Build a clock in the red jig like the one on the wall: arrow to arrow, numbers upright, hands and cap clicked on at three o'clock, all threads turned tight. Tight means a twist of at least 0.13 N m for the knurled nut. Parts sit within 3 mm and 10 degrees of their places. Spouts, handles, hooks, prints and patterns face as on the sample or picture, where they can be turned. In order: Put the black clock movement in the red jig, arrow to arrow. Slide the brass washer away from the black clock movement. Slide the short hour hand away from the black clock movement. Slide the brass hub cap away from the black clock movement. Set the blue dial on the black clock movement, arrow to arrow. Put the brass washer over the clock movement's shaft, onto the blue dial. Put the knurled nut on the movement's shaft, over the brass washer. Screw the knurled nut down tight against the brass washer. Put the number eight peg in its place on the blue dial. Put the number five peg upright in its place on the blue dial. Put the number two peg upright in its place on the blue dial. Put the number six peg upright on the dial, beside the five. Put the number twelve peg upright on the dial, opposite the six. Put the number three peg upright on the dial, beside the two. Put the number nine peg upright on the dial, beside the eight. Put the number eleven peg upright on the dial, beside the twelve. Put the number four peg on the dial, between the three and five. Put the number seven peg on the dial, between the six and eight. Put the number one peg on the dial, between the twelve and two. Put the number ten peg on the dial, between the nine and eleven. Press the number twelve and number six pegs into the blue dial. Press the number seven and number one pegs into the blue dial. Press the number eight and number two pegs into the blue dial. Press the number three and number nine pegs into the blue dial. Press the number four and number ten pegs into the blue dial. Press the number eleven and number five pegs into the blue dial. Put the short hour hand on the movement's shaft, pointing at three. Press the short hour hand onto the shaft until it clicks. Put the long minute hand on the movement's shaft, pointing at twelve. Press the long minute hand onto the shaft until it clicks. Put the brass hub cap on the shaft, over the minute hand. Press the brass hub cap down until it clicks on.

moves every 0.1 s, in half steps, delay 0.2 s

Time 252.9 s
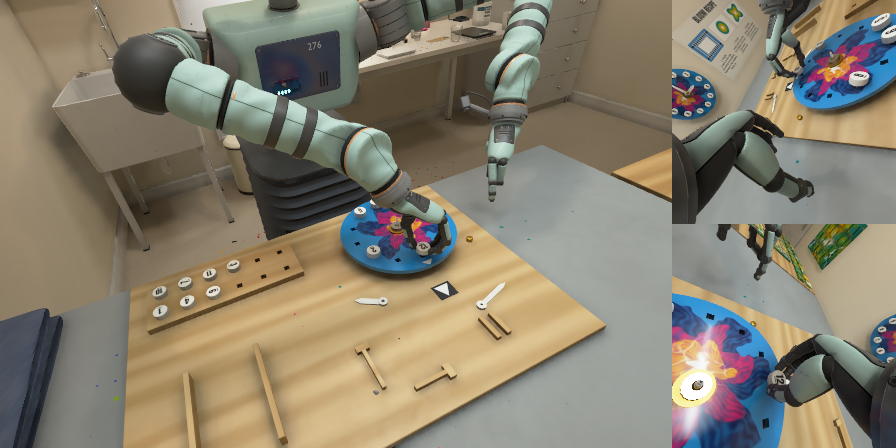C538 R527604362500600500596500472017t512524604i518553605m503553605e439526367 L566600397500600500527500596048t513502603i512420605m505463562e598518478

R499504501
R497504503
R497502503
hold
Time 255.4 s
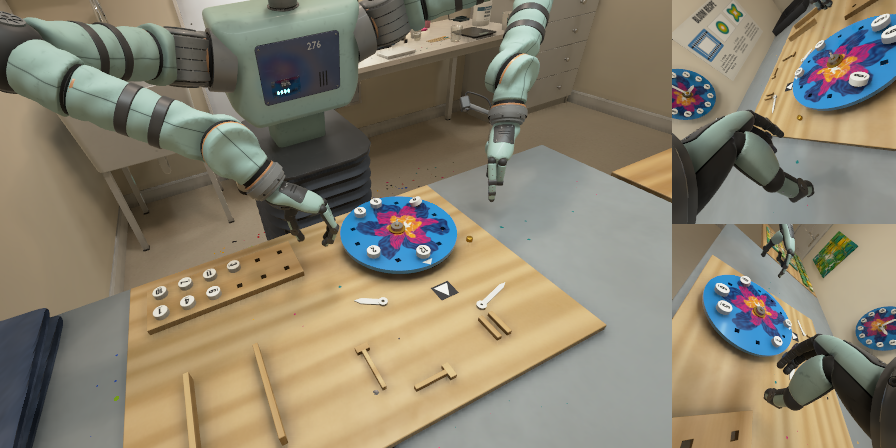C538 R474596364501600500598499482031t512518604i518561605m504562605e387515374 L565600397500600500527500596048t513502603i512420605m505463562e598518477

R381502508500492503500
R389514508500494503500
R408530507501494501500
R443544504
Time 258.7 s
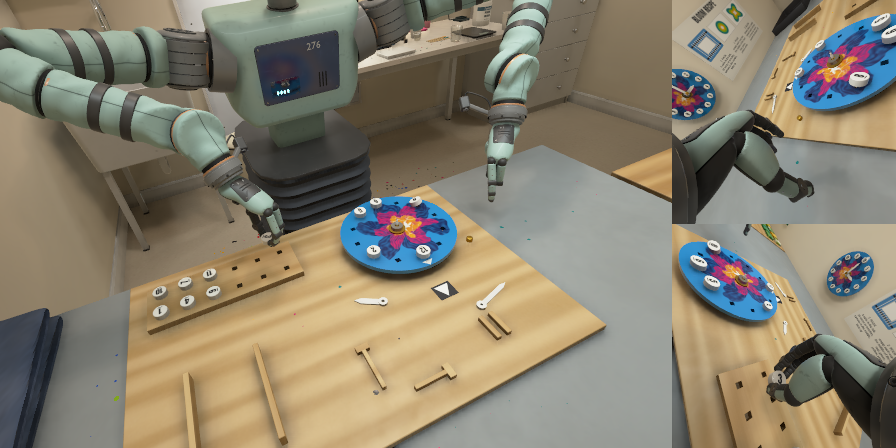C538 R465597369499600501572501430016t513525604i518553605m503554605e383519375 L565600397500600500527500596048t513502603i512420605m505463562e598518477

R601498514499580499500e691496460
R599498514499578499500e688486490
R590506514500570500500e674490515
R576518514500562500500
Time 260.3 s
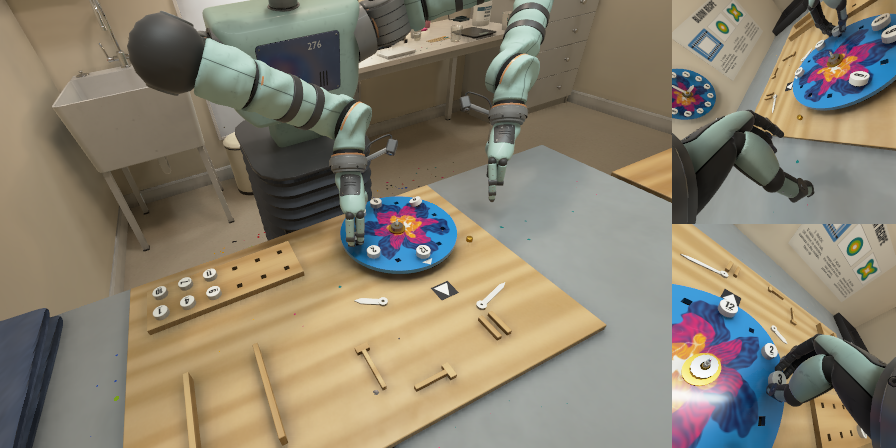C538 R500605373500600500490500401017t513524604i517553605m503554605e445522370 L565600397500600500527500596048t513502603i512420605m505463562e597518477

R499504501
Rt500511497i500494499
Rt500513497i500493499m501494498
Rt501514496i500492498m501493498
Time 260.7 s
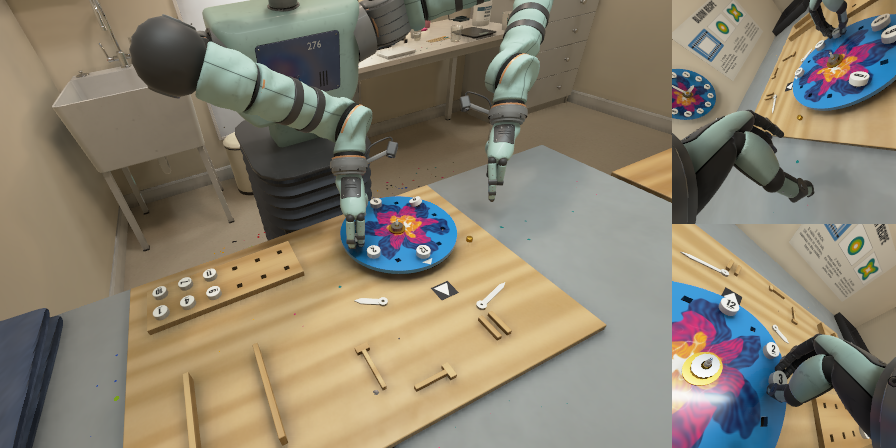C538 R500606373500600500490500401017t512524604i517553605m503554605e445522370 L565600397500600500527500596048t513502603i512420605m505463562e597518477

Rt501515495i500491497m501493497
hold
R497502500
R499504501
hold
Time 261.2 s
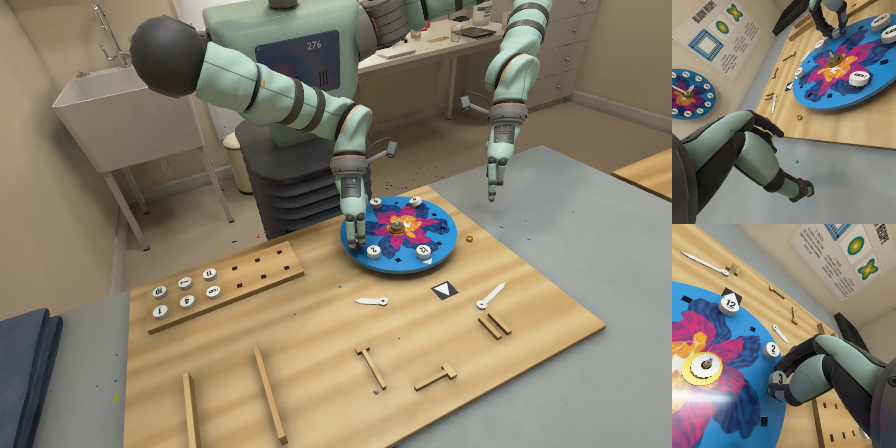C538 R500606373500600500490500401016t512525604i518552605m504554605e445522370 L565600397500600500527500596048t513502603i512420605m505463562e597518477

hold
hold
Rt501509498i499496499m500495499
Rt500502500i500499500m500499500
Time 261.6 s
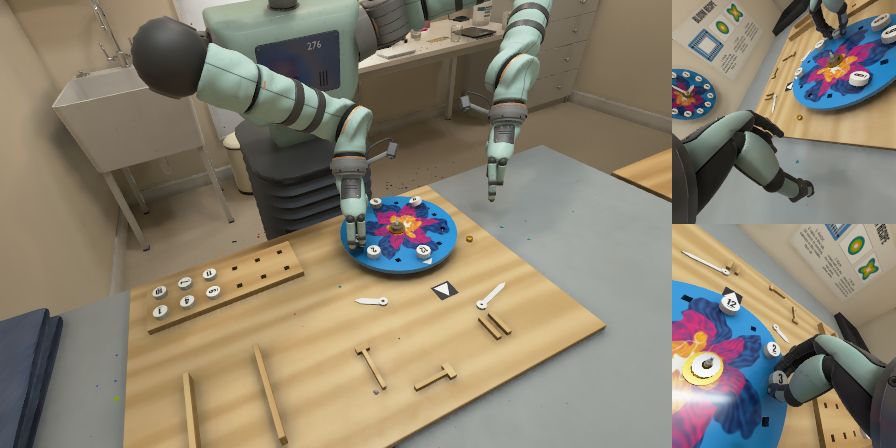C538 R500606373500600500490500401017t512524604i518553605m504554605e445523370 L565600397500600500527500596048t513502603i512420605m505463562e597518477

R499498501t500499500i500501500m500501500
R497494503t500499500i500501500m500501500
R496480501t500498500i500502500m500502500
R492464500t500498500i500502500m500502500
R469452491t500495500i500506500m500505500
R441454481i500506500
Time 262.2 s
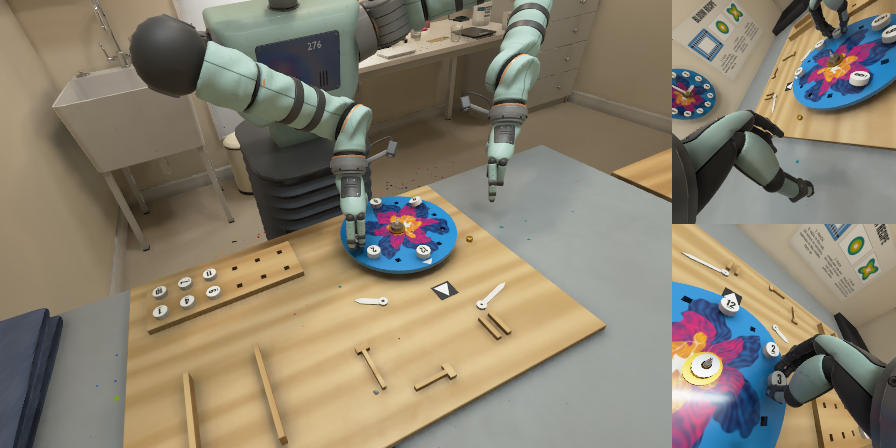C538 R499604372501600500490500401021t512522604i518555605m504556605e444519370 L566600397500600500527500596048t513502603i512420605m505463562e597518477

R413470472
R398488465t501498500i499502500m500502500
R391498463
R391500463
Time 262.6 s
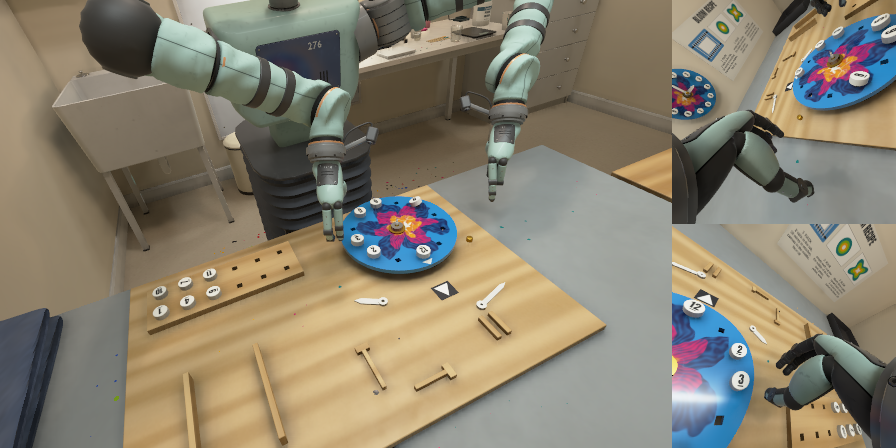C538 R485596367501600500490500401030t512518604i518561605m504561605e425514367 L565600397500600500528500596048t513502603i512420605m505463562e597518477

R391498463
R391498466
R391498466
R394502463
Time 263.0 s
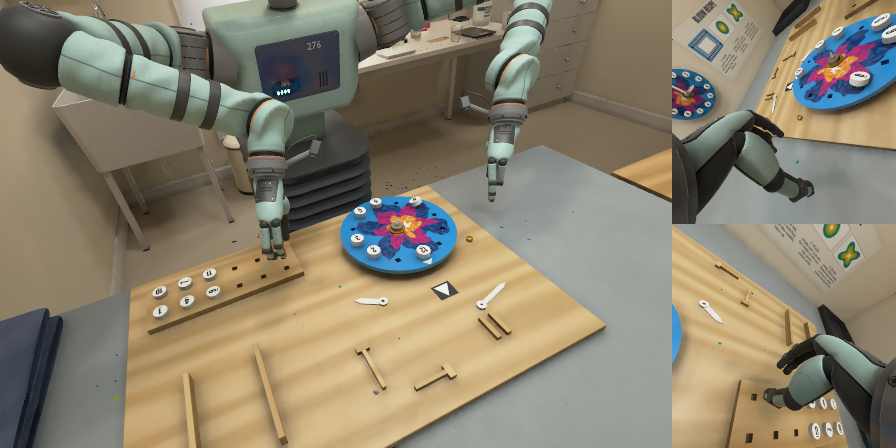C538 R461596359501600500490500401031t513517604i517561605m503562605e396515370 L565600397500600500527500596048t513502603i512420605m505463562e597518477

R406516468
R424534475
R457544486
R482546495
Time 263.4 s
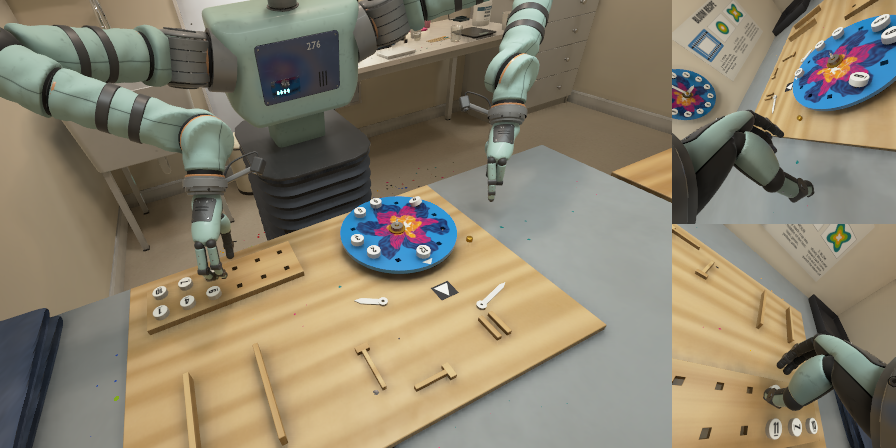C538 R440599351501600500490500401032t513517604i517561605m503562605e376519379 L565599397500600500527500596048t513502603i512420605m505463562e597518477

R497538500
R501528501
R500514503
hold
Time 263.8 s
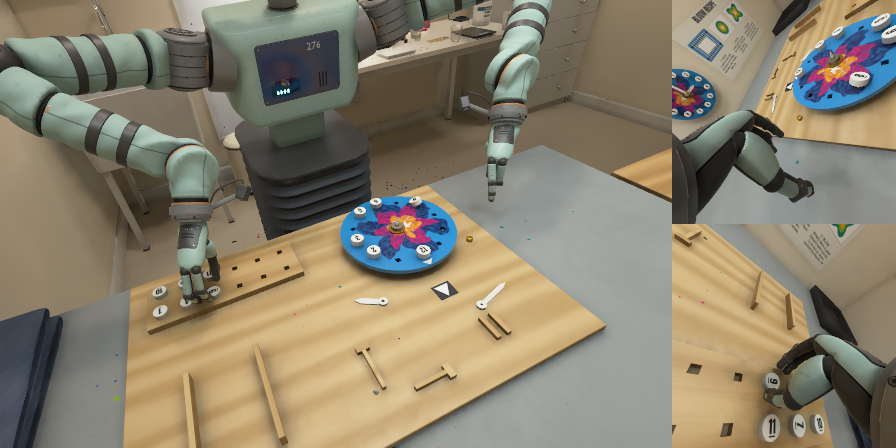C538 R436609350500600500490500401032t513517604i517561605m503562605e376524377 L565600397500600500527500596048t513502603i512420605m505463562e597518477

hold
hold
Rt500502500i500497500m500497500
Rt500505500i500495500m500495500
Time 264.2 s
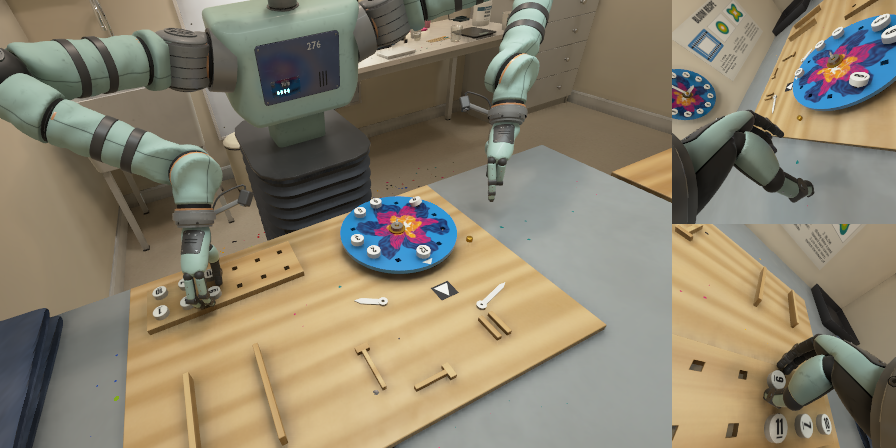C538 R436610350501600500490500401031t513517604i517561605m504562605e376524377 L565600397500600500527500596048t513502603i512420605m505463562e597518477

R500498503
Ri500495500m500495500
Rt500503500i500494500m500495500
Rt500503500
Rt500503500
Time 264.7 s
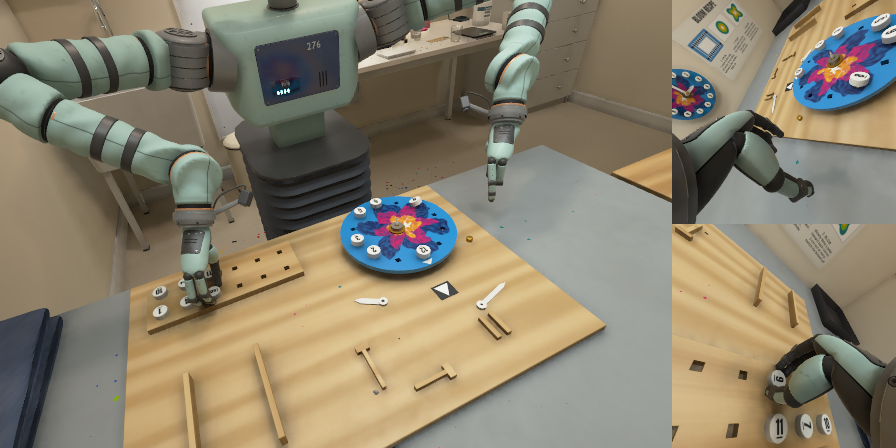C538 R436610350501600500490500401023t513522604i517558606m504557605e376524377 L565600397500600500527500596048t513502603i512420605m505463562e597518477

Rt500504499i500496498
Rt500510497i500492497m500497498
Rt501515495i500490496m500495497
R499494501m500495498
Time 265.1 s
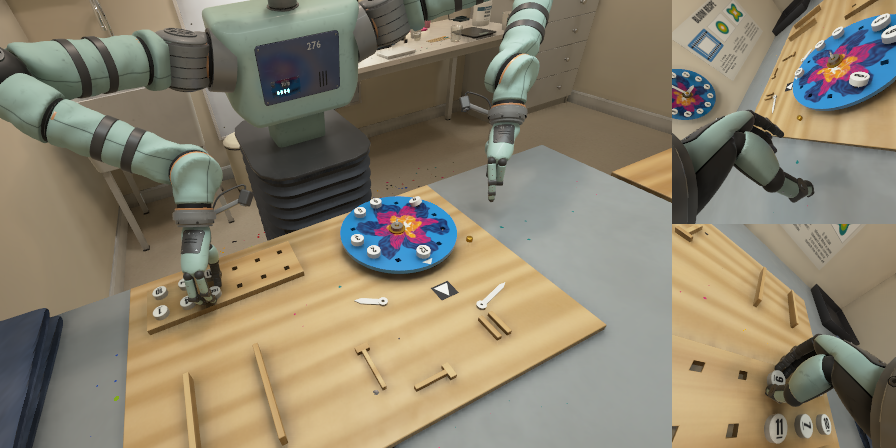C538 R436610350501600500490500401019t513523604i518554605m504554605e376524377 L565600397500600500527500596048t513502603i512420605m505463562e597518477

R499478501t501515496
R503458503t501509498i499494499m500496499
R522438509500490500500
R546430520499480501500e514466500
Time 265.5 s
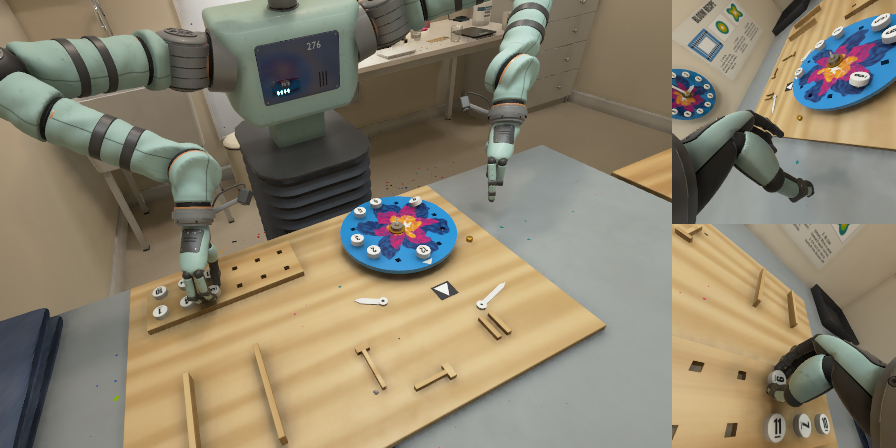C538 R436608350501600500489500401017t513524604i518553605m503554605e375522379 L565600397500600500527500596048t513502603i512420605m505463562e597518477

R575452533500466500500
R602482541501454501500t501511497i500493498
R613496544500450500500
R615498546501450499500t501513496i500492497
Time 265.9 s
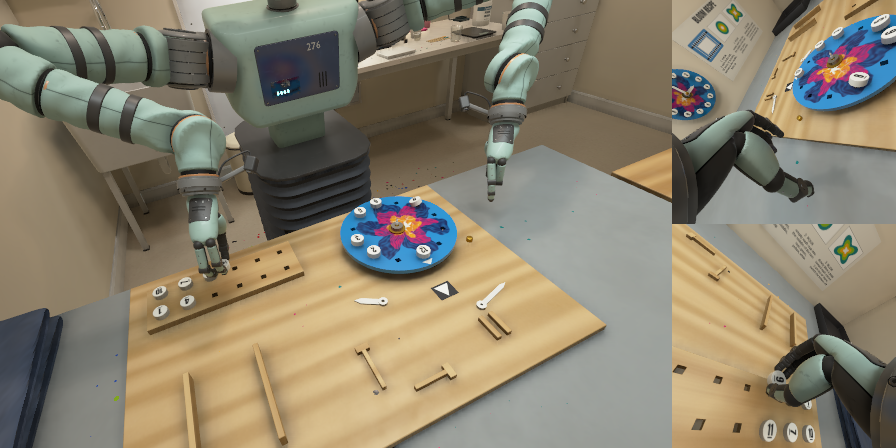C538 R449597355500600500509500400017t513524604i517553605m503554605e382517375 L565600397500600500527500596048t513502603i512420605m505463562e598518477

R613498547501448499500t501514496i499491497m501495498e583502466
R615496549500448497500t501515495i499491497e586502471
R613496547500450497500e586508477
R613498547500450497500e588512483
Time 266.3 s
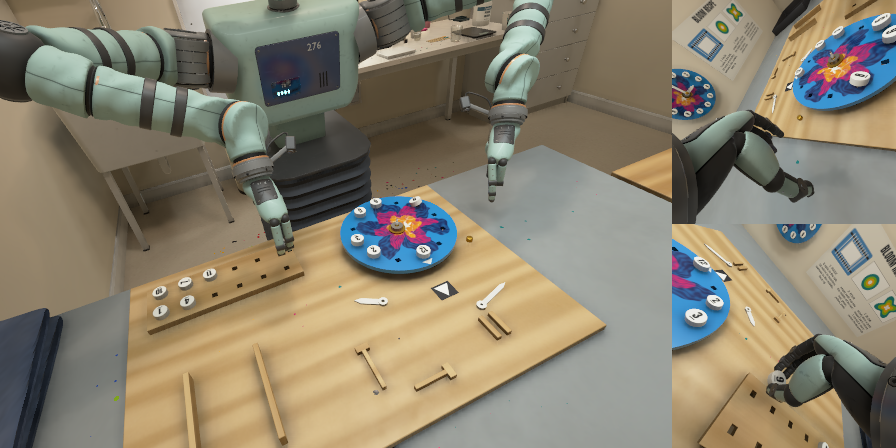C538 R471597364499600500542501409017t513524604i518553605m503554605e396518369 L565600397500600500527500596048t513502603i512420605m505463562e598518477

R613500547500448497500e588514488
R615498546500448497500
R613496547501448499500
R613496547501448499500
